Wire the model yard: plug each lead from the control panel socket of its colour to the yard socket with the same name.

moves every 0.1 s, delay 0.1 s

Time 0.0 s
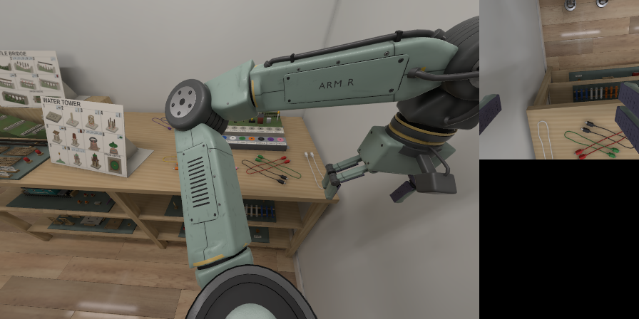C543 R563572296500600500401500515120e481539320

hold
B503503502
B510510506
B520519511
B529528516
B535534520
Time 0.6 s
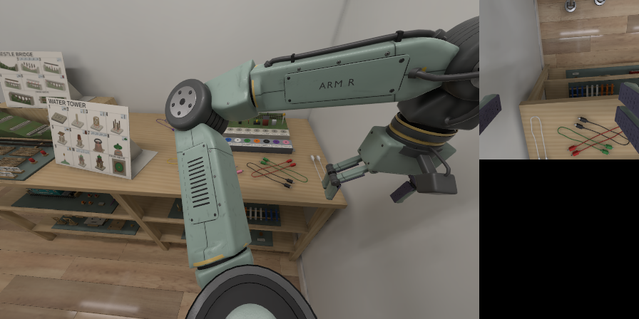C543 R563572296500600500401500515120e483539319

B537537522
B536536521
B533532519
B526525515
B516515509
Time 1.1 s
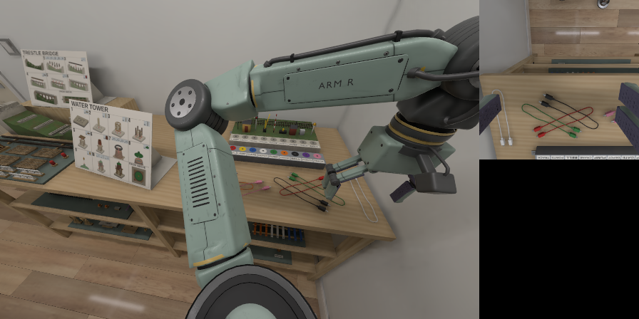C543 R563572296500600500401500515120e483539318

B506506504
hold
hold
hold
hold
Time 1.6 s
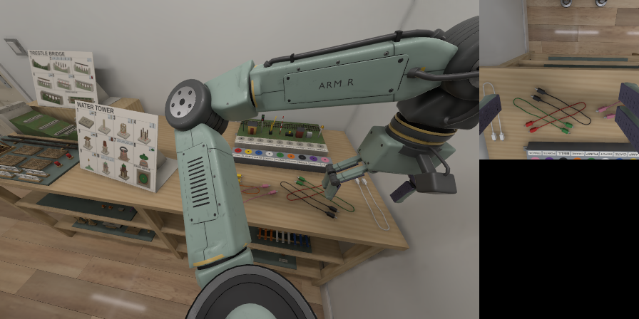C543 R563572296500600500401500515120e481539320

R501500500
R504497500499501498500
R509493501498503494500
R522483503496506487500
R534472504493510480500
R541461505492513474500
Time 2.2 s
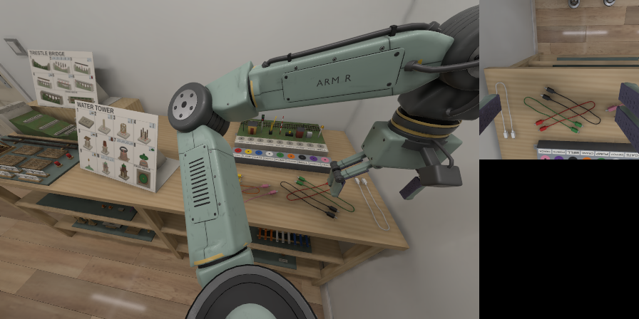C543 R568569296509600497402510519120e482541322

R542454507492513471500
R540449510492513469500e512525512
R539446513492513467500
R533445516494511467500
R529443519494510467500
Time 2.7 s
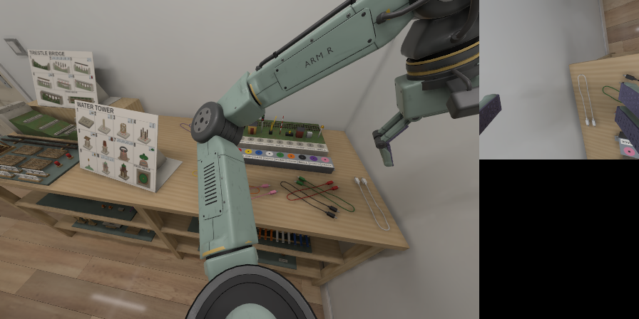C543 R589544301554581476427559535120e489554329

R524442523495508467500e517528509
R521442527495507466500e516526507
R517443532496505465500
R513446535496503466500
R510446541496500464500
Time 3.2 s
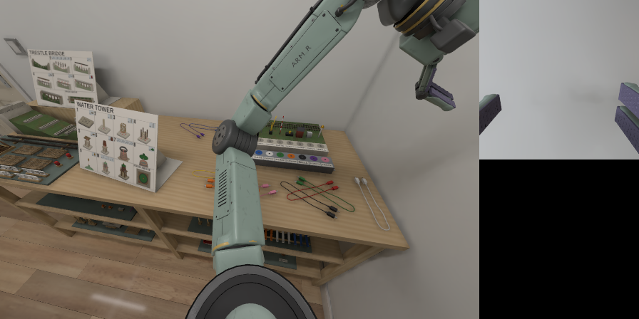C543 R601515313584537460478590536120e498567333

R507449544496498464500
R504454548496496465500e523529501
R501457552495493465500
R498462556495490466500
R496468556494488467500
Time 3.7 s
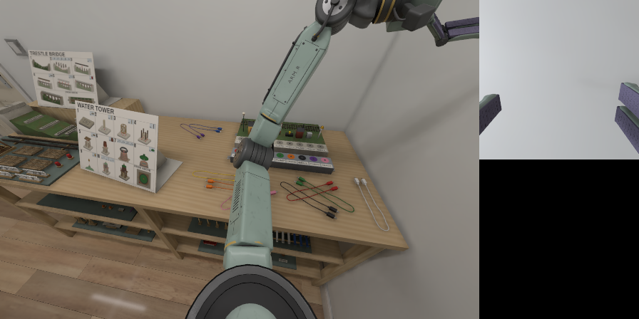C543 R604490337590478463534589531120e512582334

R495472557494485468500
R493478557493482470500e531525491
R490483556491480471500e532524489
R487487552490479473500e534521487
R484491549489476474500e537520484
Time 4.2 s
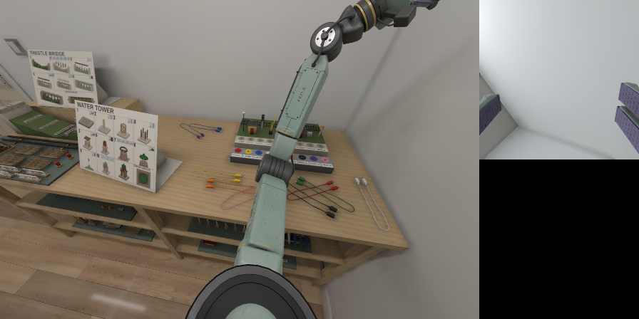C543 R601476366571430490567564538120e528594330

R481494545488475475500
R477497538486475478500
R473500532484476479500
R465502526482476480500
R462507521480477481500
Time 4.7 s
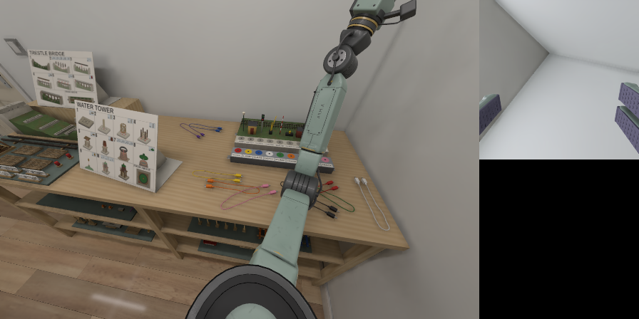C543 R590474388533411531570545556120e548601320

R455511515477478481500e544497466
R452516509476480481500e539495467
R448523503474482481500e530496472
R445529499473485481500e526494474
R446537494471489481500
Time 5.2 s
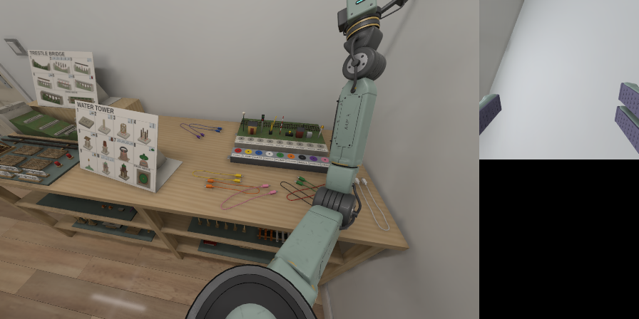C543 R568481396488427568562548562120e567601305

R448543490471492482500
R454549487472496482500
R460553485473498482500
R466557482474500483500
R471559480474502483500
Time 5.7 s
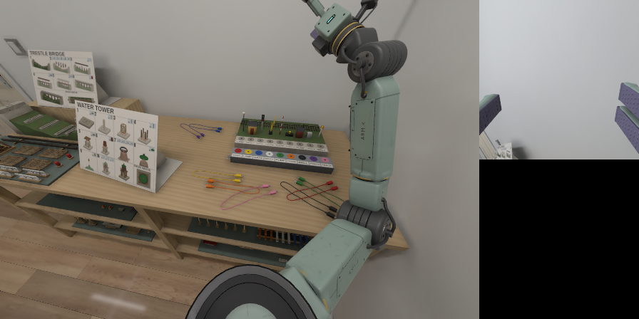C543 R544505391464475590571555544120e578598292

R478558478476504483500
R485559476477506483500
R490560473478507483500
R495560471479508484500
R500559468479509484500
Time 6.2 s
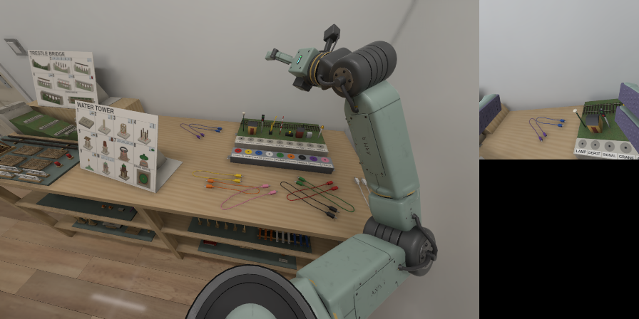C543 R534536379473523593588545515120e586593279

R504557466480509484500
R507554464481509484500
R510553462482510483500
R513546462484510484500
R513538465486509486500
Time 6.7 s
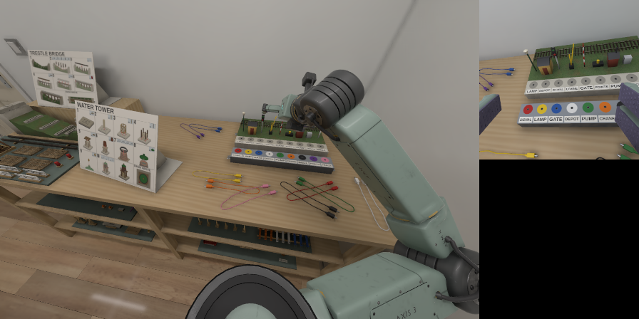C543 R537565361500557582598517487120e591586266

R509525476490506491500
R505514486494503495500
R502505495
R501501499499501499500
hold
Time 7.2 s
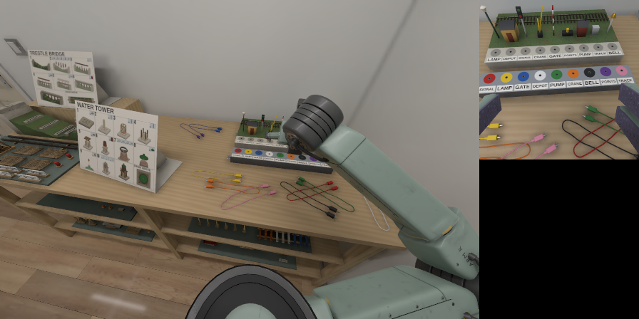C543 R541577350517567572597500477120e593582260

R499500501500500500500
R499500500500499500460
R498499500499498500460
R496499501496495501460
R490499502492489501460
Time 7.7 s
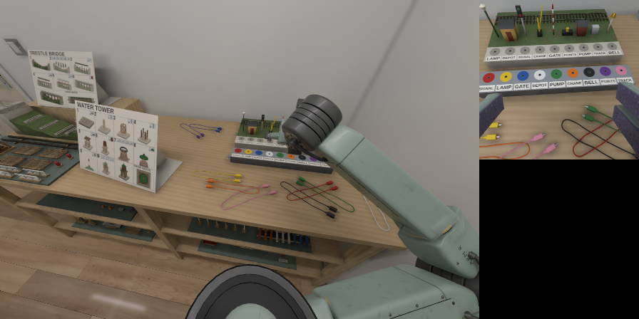C543 R540577350517567572597500477113e593582260

R485499502487483500460
R481498502484479499460e496477513
R477498503481477498460e495472518
R476501504481476497460e492468520
R475507505481475495460e489468523
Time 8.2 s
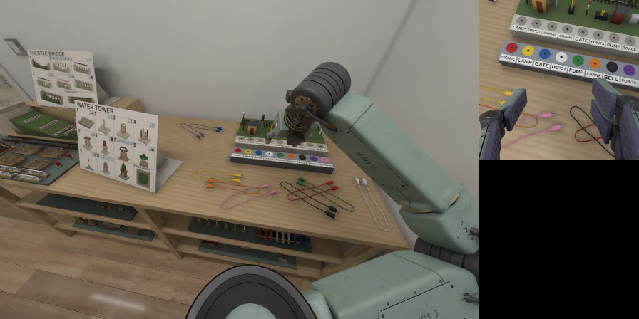C543 R533576351498583556600497507069e591574266

R476515504482476493460e487474526
R475522504483477492467e485475527
R475526505484476490500e483479530
R474528505485476489500e479483535
R473528504487477487500e475478534
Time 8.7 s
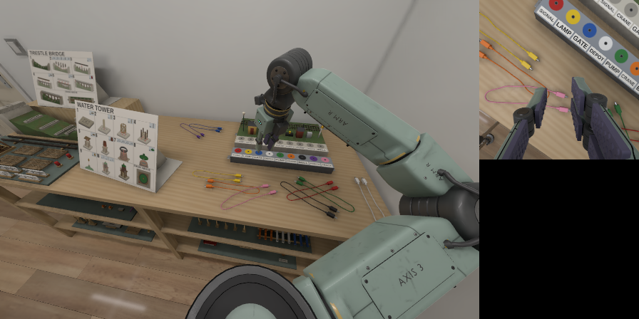C543 R520585353493597524586494551023e584560280

R473528504488477486500e472478534
R473528504489477485500
R473529504490477484500
R472529504492477483500
R472528503493478483500
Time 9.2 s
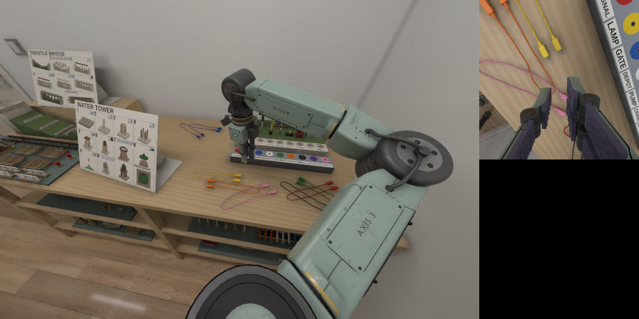C543 R505600356514599502555490583018e568552300

R473526502495479484500
R477524502497481485500
R484516501499487490500
R491509500500493494500
R497503500
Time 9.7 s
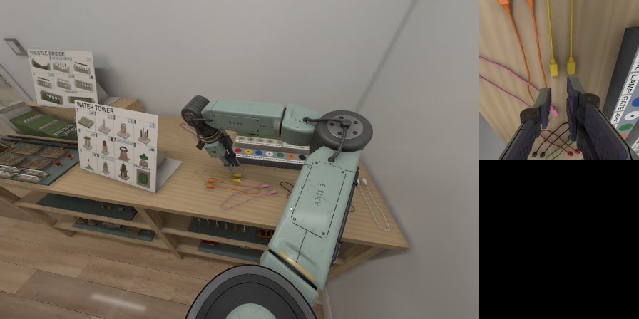C543 R493612357539592503521488597018e550551315

R499501500500499500500
hold
hold
R500502500501501498500
R500507500502501494500
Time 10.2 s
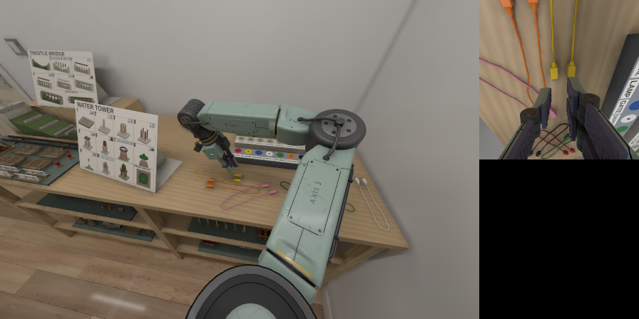C543 R492613357541591504518487598018e549551316

R500515499503502487500
R500522498504503482500
R499525498505503482500e465498516
R499525499504502485500e467496513
R500519500503501491500e479498508
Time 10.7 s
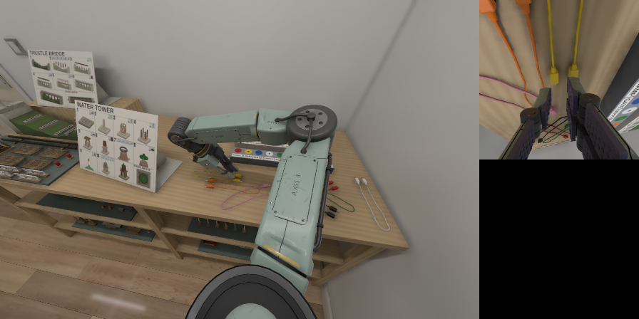C543 R492622356561579507518478596018e538551322

R501514500
R503510499
R505506498
R506503499
R506501499500500500482
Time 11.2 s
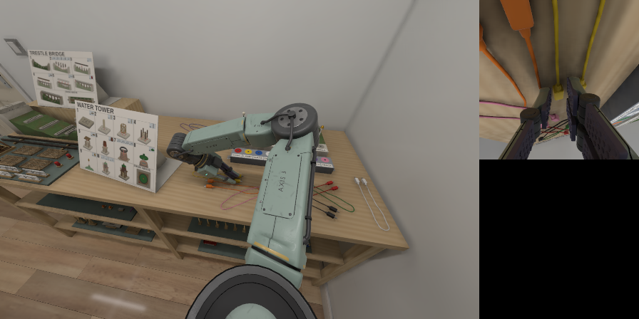C543 R493629356567574509517474595018e533552324

R504501499
hold
hold
hold
hold
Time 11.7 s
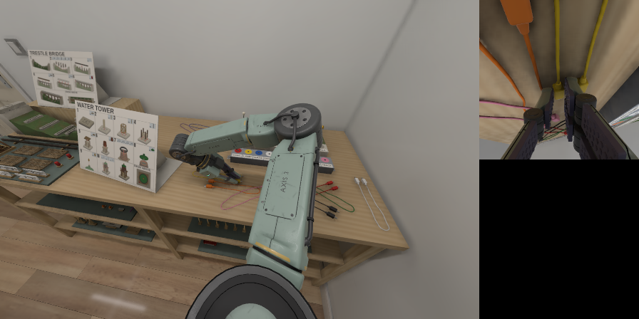C543 R495629355567574509517473595012e534552324

hold
hold
R500494501
R500484501500501501500
R501467502500502502500
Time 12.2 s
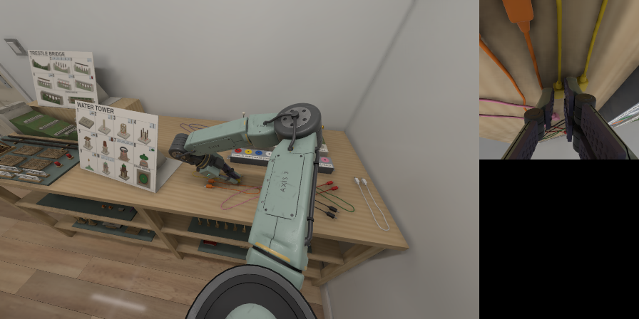C543 R495628355567574509516474595011e534551324

R502455503500503504500
R505456508500507509500
R508466513501511514500
R509476517503515518500
R510479518505517520500
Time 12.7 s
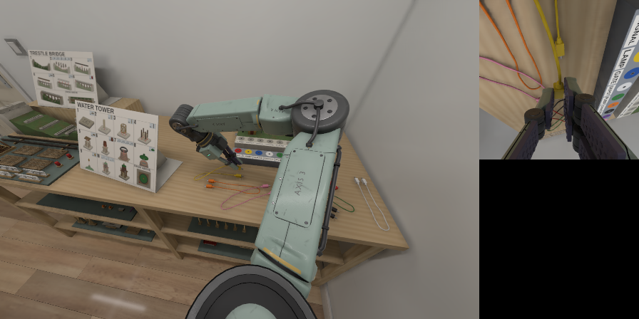C543 R497610359557582503529476593011e541542317

R511481518506517520500
R510482518508517520500
R510483518510518519500
R509485517512518518500
R509489517513518518500
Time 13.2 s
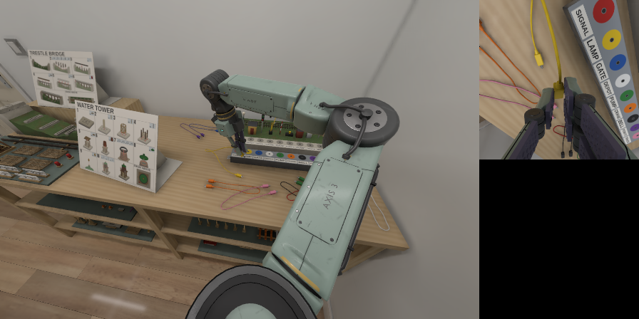C543 R502599368525597501563482575011e554543308

R509494516514518517500e529519483
R509499516516519515500e530528485
R508501516517520514500e528526483
R507502516518520513500e524516480
R507502516519520511500
